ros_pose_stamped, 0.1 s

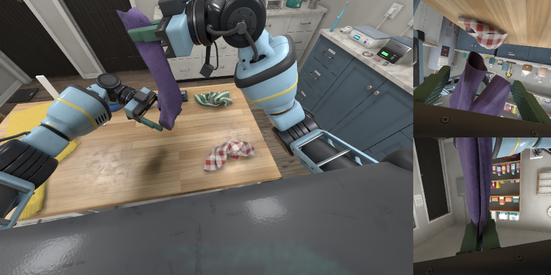R 501 66 1262, 37 91 -18, -92 35 -16, 4. L 514 66 1001, -47 -81 -35, 87 -50 1, 92. Base. Head -10 55. Camera 140 -12 1381, 57 -10 -82, -17 -99 0
right_pose: {position: {x: 0.5010, y: 0.0664, z: 1.2619}, orientation: {x: -0.480, y: 0.602, z: 0.311, w: 0.558}}
right_gripper: {position: 0.0040}
left_pose: {position: {x: 0.5143, y: 0.0662, z: 1.0014}, orientation: {x: 0.713, y: 0.407, z: -0.492, w: 0.289}}
left_gripper: {position: 0.0920}
base: {forward: 0.0000, left: 0.0000, turn_left: 0.000}
head: {pan: -0.172, tilt: 0.958}

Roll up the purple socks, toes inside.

right_pose: {position: {x: 0.5012, y: 0.0664, z: 1.2612}, orientation: {x: -0.479, y: 0.603, z: 0.311, w: 0.557}}
right_gripper: {position: 0.0000}
left_pose: {position: {x: 0.5086, y: 0.0571, z: 0.9964}, orientation: {x: 0.712, y: 0.408, z: -0.492, w: 0.290}}
left_gripper: {position: 0.0890}
base: {forward: 0.0000, left: -0.0001, turn_left: 0.000}
